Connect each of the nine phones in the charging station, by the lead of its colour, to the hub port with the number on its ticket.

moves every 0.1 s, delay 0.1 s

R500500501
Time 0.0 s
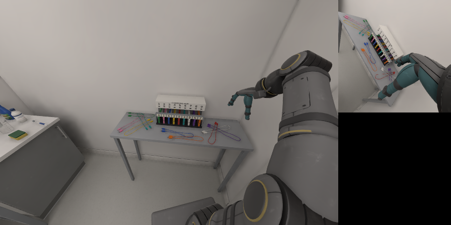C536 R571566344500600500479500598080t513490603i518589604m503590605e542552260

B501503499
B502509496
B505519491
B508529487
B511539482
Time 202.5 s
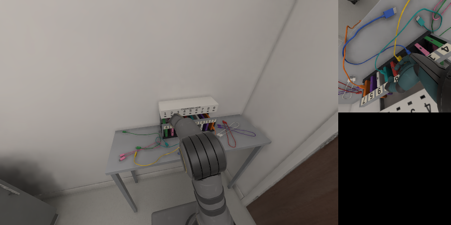C536 R535630382584540536447576538013t515521590i514557592m505536562e520556287

R481496493508527526500
R481497493508527526500
R481497494508528526500
R481498494508528526500
R481499494508528526500
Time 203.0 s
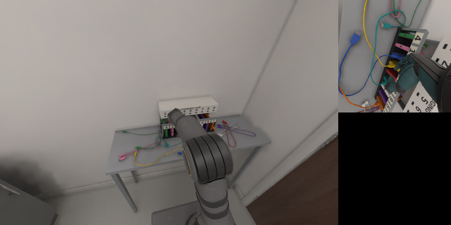C536 R526630377571569509445547569013t515521590i514557592m505536562e521555285

R481501493509527526500
R480501494509527526500
R479502494509527526500
R479503496508528525500
R479505496508528525500
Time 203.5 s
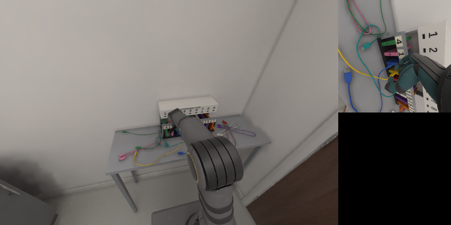C536 R516631374540592496467518593013t515521590i514557592m505536562e524554281

R478506497508527525500
R478506498508526524500
R482505499506521519500
R487504499504516514500
R493502500503509508500
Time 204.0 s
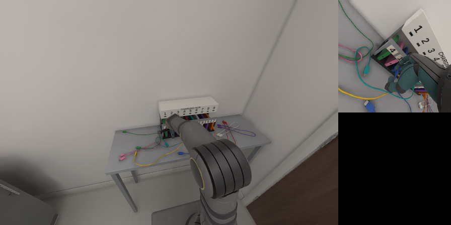C536 R506634373505600498501502600013t515521590i514557592m505536562e524553279

hold
hold
hold
hold
R491500498
R479501495500501501500
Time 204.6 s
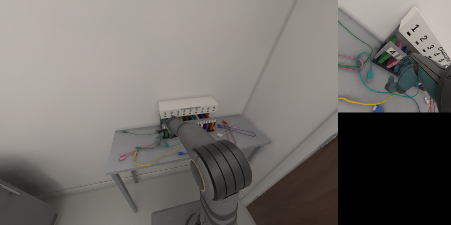C536 R504634373500600500507500600013t515521590i514557592m505536562e524553279

R459504492500502503500
R443508490500503505500
R429513491500504507500e463510503
R422516493501504507500
R422517496501504507500
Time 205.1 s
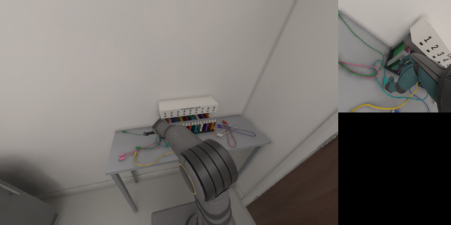C536 R482637369494600500511501599013t515521590i514557592m505536562e512556279

R427516498501503506500
R443513499500503505500
R460509499500502504500
R479504499
R492501500
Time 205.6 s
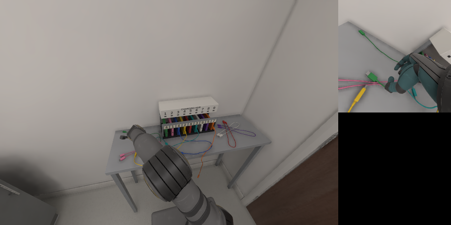C536 R455643368487599501516501599013t515521590i514557592m505536562e499564282

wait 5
R501499501
hold
hold
hold
R499505501501505500500
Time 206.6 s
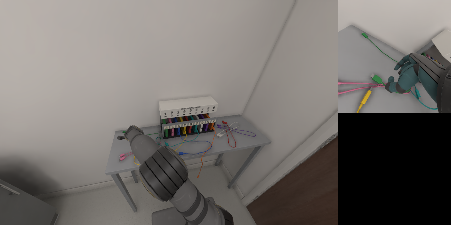C536 R454643368486599501515501599013t515521590i514557592m505536562e499564282

R496513501501511500500
R492522500501518500500
R490527500500522500500
R490529500500523500500
R491528500500522500500
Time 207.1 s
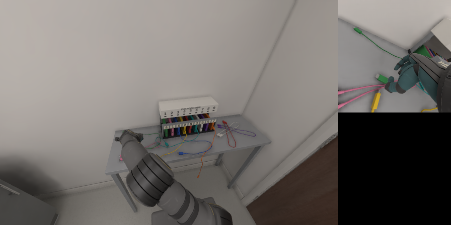C536 R451652368487599505540500592013t515521590i514557592m505536562e488573282

R494524501500515500500
R498519501500508500500
R500513501
R501510500
R500507500
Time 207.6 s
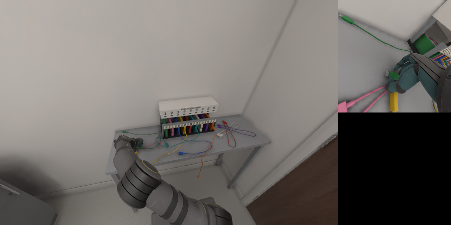C536 R449661368488599507552500585013t515521590i514557592m505536562e483580283

R501505500
hold
hold
Rt499501501
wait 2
R502499501t499501500
R503499500
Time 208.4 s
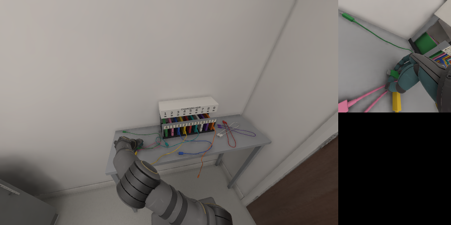C536 R449662368488599507552500586013t515521591i514557592m505536562e482580283

R504500500
hold
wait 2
Rt500503500i501497500
Rt500505500i500495500
hold
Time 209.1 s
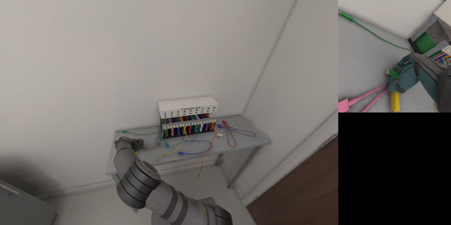C536 R450662368488599507552500586010t514523591i515555592m505536562e482580283

Ri500495500
Ri501495500
Rt500499499i500498499
Rt500505497i501493497m500500498
Rt501510495i502490494m500500497
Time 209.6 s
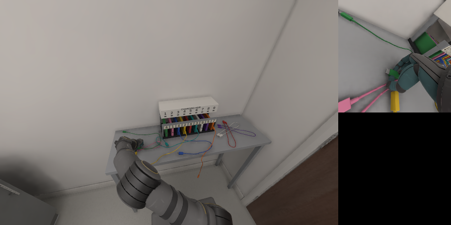C536 R450662368488599507552500586007t514524591i515551592m505536562e482580283

Rt501511495i502489494
R501496501m500500497
R501492501m500500497
R502486500t501510495i502489494
R504482499m500500497
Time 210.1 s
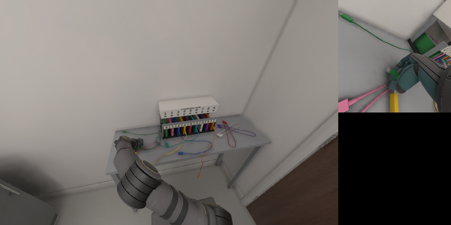C536 R450660368488599507552500586005t515526590i515550592m505537557e483579282

R505479499
R505481499
R503487500m500500498
R502494500
hold
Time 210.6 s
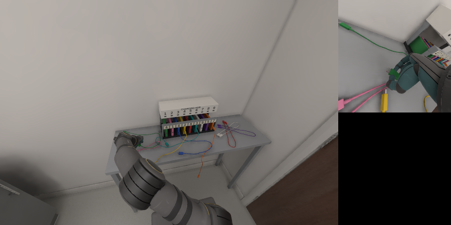C536 R451653368488599507552500586005t515526590i515550592m505537554e486575281

Rm500501498
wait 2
R503498496500496500500
R505497491500492500500
R510496483500486500500
R514496477500481500500
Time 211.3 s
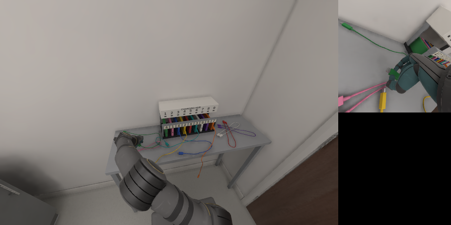C536 R452652366488599507547500588005t515526590i515550592m505538553e488572279

R518499472500476500500
R521504470500474500500
R522510471500473500500
R522514474500475500500
R519516479499479500500
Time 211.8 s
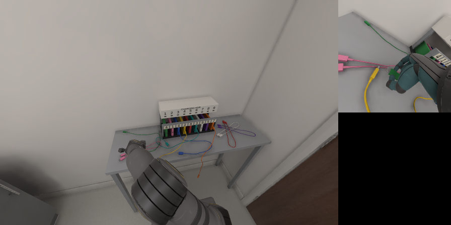C536 R460654354486599502512499599005t515526590i515550592m505538553e500561272

R515516485499484500500
R509514492499490500500
R505511497500495500500
R502508500
R501505501
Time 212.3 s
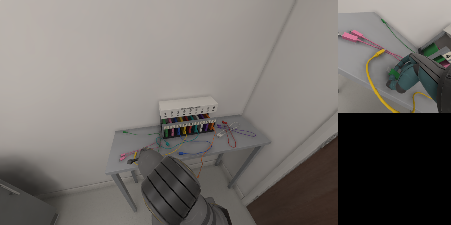C536 R465660348486599499492500600005t515526590i515550592m505538553e501560272

R501503501
hold
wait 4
Rt500507497i501493496
Rt500502499i500498499
Rt500499500i500501500
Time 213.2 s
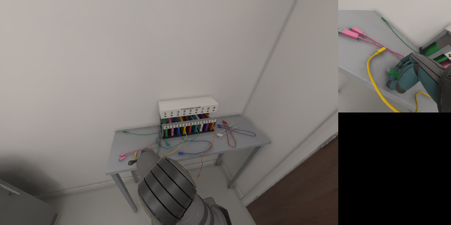C536 R465661348486599499492500600005t515526590i515550592m505538553e501561272

Rt500498500i500502500
Rt500497500i500502500
Rt500497500i500502500
Rt499496500i499503500
Rt499498500i499504500m500499504
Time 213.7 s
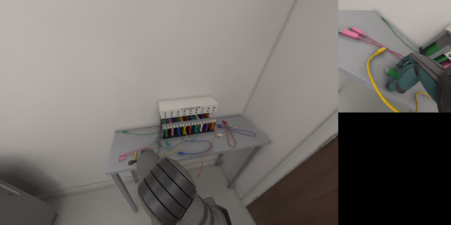C536 R465661348486599499492500600010t515523590i515553592m505538553e501561272

Rm500498506
Rm500499507
Rm500500505
Rt500501501m500501504
hold
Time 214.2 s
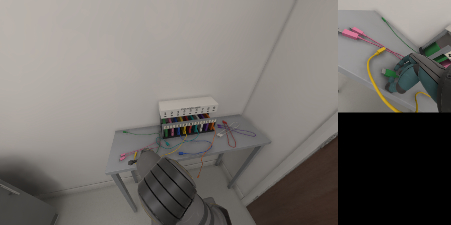C536 R465661348486599499492500600013t514521590i514557592m505536560e501561272

Rm500500502
R501498500
R501494500
R502489501500501500500
R504484504499503499500
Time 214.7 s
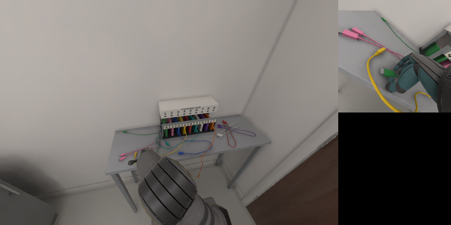C536 R465660348486599499492500600012t514522591i514557592m505536562e502560272

R509481508498508497500
R517482514497516494500
R524484520496524492500
R530487524495530490500
R532489526494532489500
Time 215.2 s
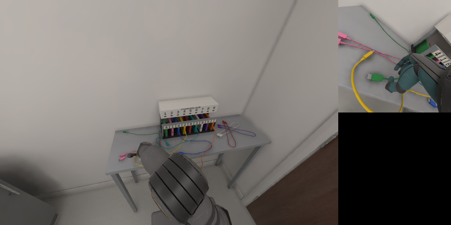C536 R471653353493600498514503599012t514522591i514557592m505536562e504559274

R533490527493533488500
R532490527493532488500
R533490527494532488500
R533490527494532488500
R533490527494532489500
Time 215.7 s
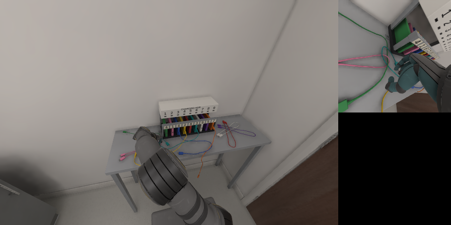C536 R486649365507599488560506580012t514522591i514557592m505536562e495567284

R531491525495530490500
R525493520496525492500
R518495513497517494500
R510497507498509497500
hold
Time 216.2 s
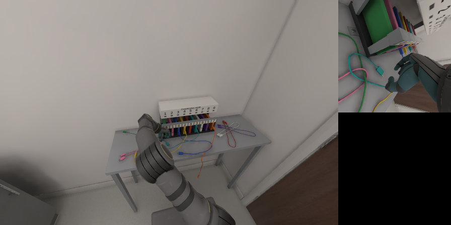C536 R497645373513596477586501551012t514522591i514557592m505536562e492578296

hold
hold
hold
R501505501500499500500
R502510503500497499500
R503518504500495499500
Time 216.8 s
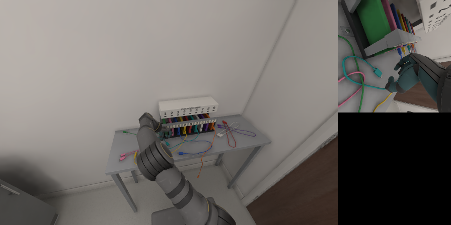C536 R497647374514596476586500551012t514522591i514557592m505536562e491578297

R503522505500494500500
R504525504500494500500
R503524504500494500500
R503521503
R502518502
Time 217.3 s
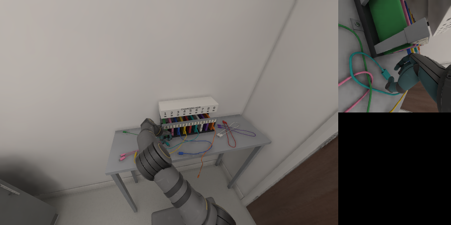C536 R499657376516596477581500558012t514522591i514557592m505536562e490581298

R501514501500499500500
R501511500
R501507500
R501505500
hold
